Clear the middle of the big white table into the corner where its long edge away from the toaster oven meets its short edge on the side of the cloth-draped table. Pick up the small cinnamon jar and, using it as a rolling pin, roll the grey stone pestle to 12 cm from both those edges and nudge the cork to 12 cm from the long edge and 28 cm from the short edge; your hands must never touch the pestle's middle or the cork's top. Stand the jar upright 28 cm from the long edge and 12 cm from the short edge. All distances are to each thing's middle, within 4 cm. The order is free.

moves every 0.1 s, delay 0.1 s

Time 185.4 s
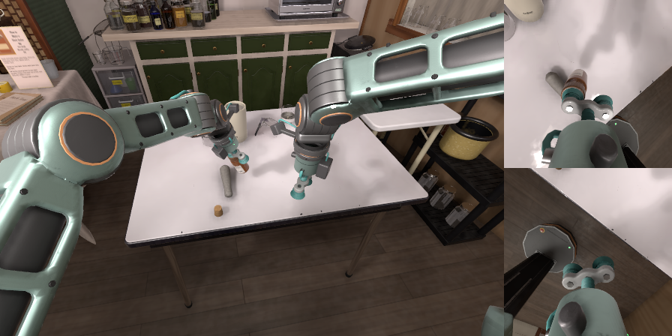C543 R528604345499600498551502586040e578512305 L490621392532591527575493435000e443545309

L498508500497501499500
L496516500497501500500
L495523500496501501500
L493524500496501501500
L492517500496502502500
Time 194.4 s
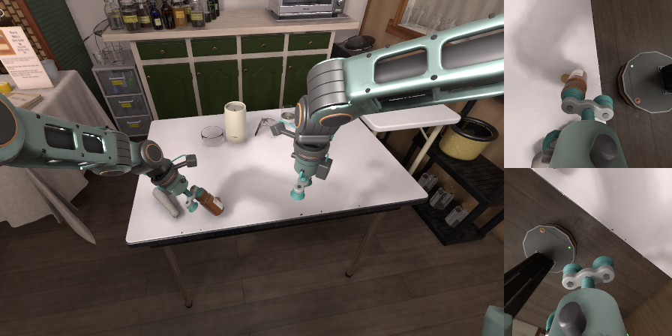C543 R528604345499600498551502586040e578512305 L460634362550587503485512402000e421535303

L497500512
hold
hold
hold
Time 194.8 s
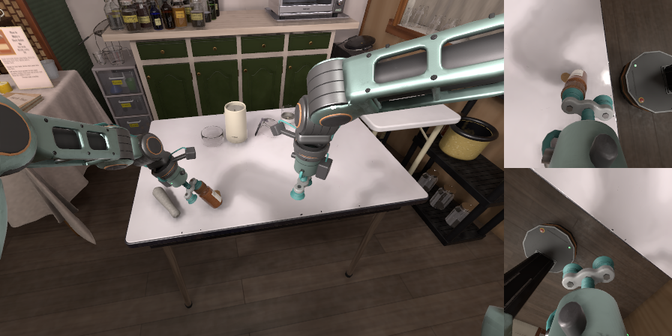C543 R528604345499600498551502586040e578512305 L459634367550587503485512402000e420539305

hold
L502494496
L502487493498501501500
L499478496498500504500
L494474504498498508500
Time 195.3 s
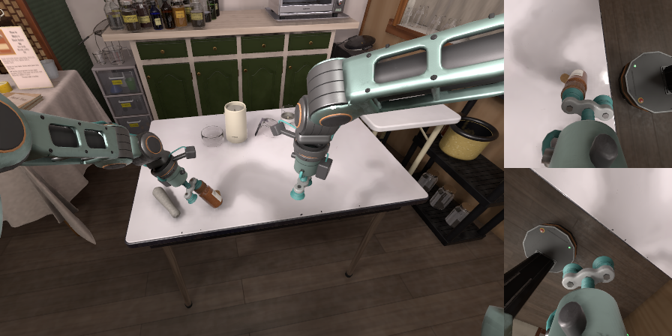C543 R528605345499600498551502586040e578512305 L459632366550587503485512402000e421536303

L482481518498497512500
L471491531498496513500
L464498537498495513500
L462499538498495514500
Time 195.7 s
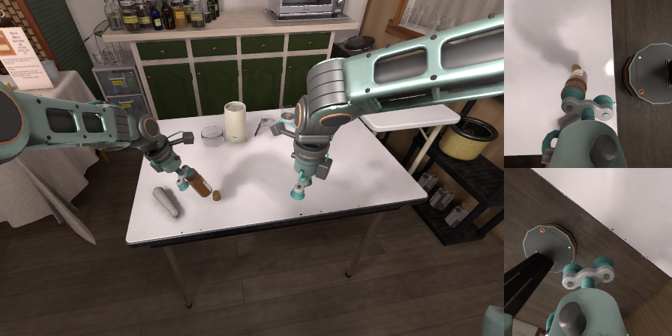C543 R528604345499600498551502586040e578512306 L452624373536593506489511401000e424533303

L463499537499495514500
L465499536499495514500
L465505536499494514500
L466511534499494514500
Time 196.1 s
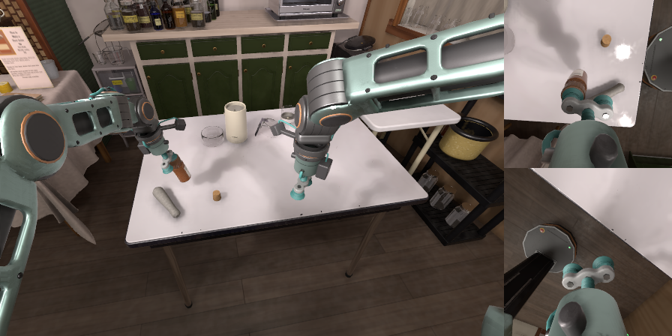C543 R528604345499600498551502586040e578512306 L437624389517598509496510401000e428544308

L473517526499496511500
L482520518498497508500
L491518508498498505500
L497514501
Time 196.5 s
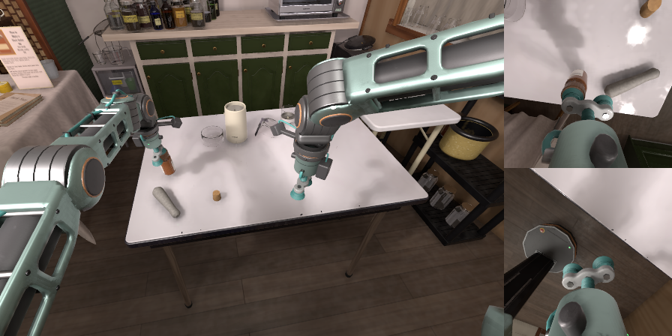C543 R528605345499600498551502586040e578512305 L425629401501599511501511401000e429567314

L500508497
L500506496
L500503497
L500502496497499500500
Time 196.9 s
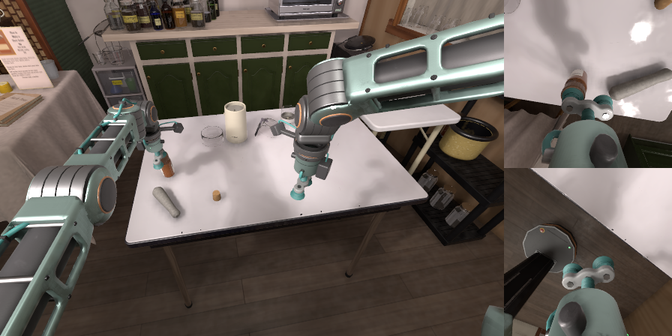C543 R528604345499600498551502586040e578512306 L424634403499599512502512401000e429575314

hold
hold
hold
L500500498500500500530
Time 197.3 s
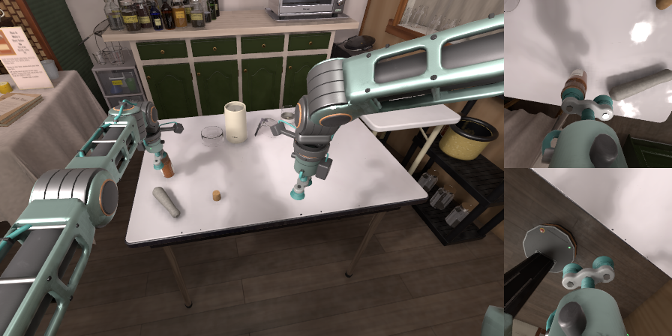C543 R528604345499600498551502586040e578512306 L424634403499599512503512401000e429576314

L501500499
L501500499
hold
hold
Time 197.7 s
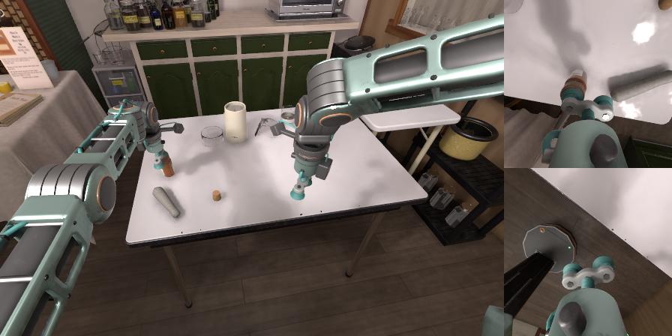C543 R528604345499600498551502586040e578512306 L425634403499599513503513401040e429575314

hold
hold
hold
hold
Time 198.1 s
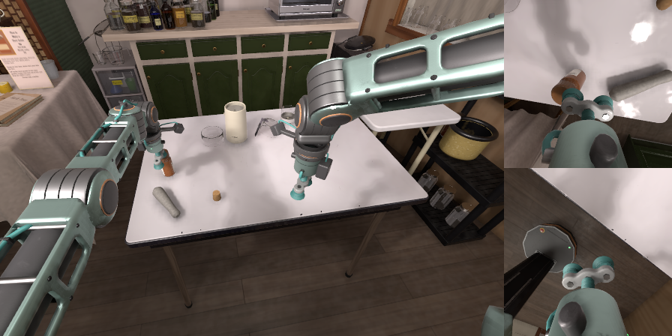C543 R528604345499600498551502586040e578512306 L425634403499599512503512401040e429576314

hold
L500497499
L500492499
L500484498
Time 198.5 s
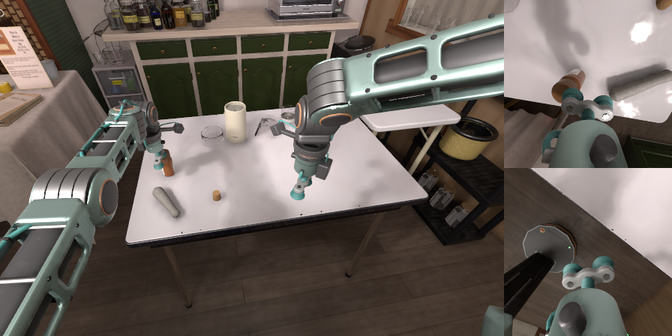C543 R528605345499600498551502586040e578512305 L425634402499599512503512401040e429575314

L500476496
L501463489
L502454479
L503451469
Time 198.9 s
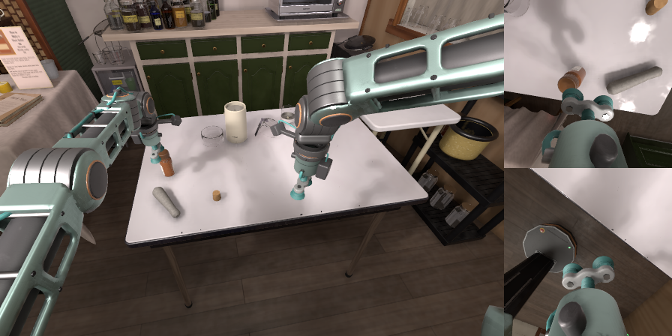C543 R528605345499600498551502586040e578512305 L425624400499599512503512401040e429561313

L503455462
L503460461e506438469
L502464464
L502472472
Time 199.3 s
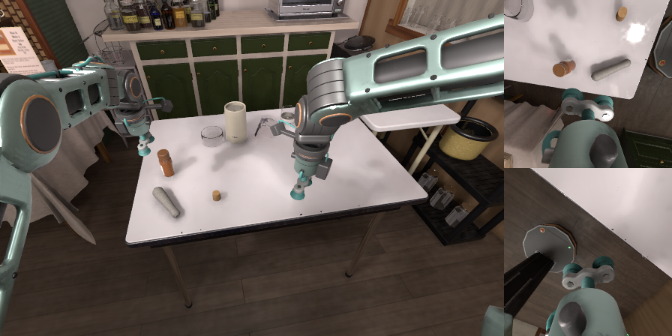C543 R528604345499600498551502586040e578512305 L426603385499599513502513401040e433525299

L501481481
L501492491
L500498498
hold
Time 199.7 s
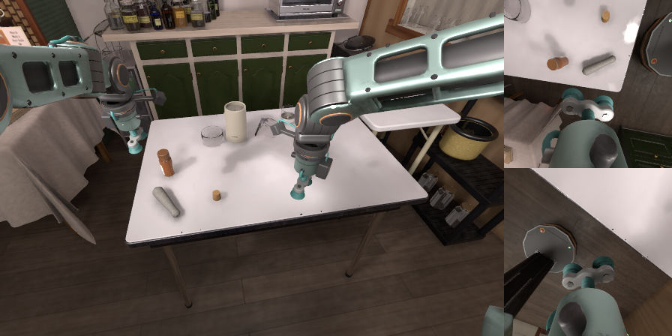C543 R528604345499600498551502586040e578512306 L426596378498599512502512401040e434519294

hold
hold
hold
hold
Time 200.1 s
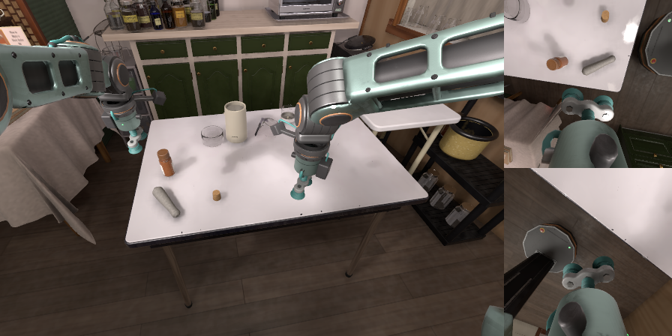C543 R528604345499600498551502586040e578512305 L426597378499599512502512401040e434519294

hold
hold
hold
hold
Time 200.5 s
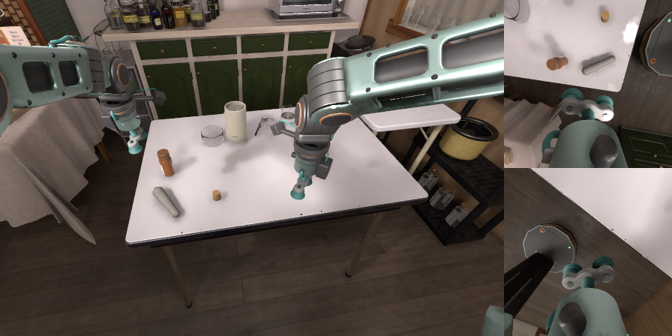C543 R528604345499600498551502586040e578512305 L426597378499599512502512401040e434519294

hold
hold
hold
hold
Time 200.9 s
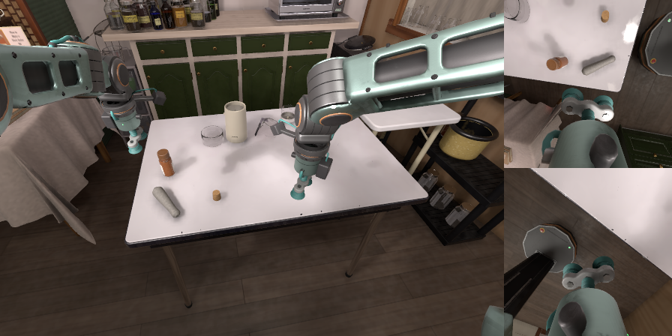C543 R528604345499600498551502586040e578512305 L426597378499599512502512401040e434519294

done
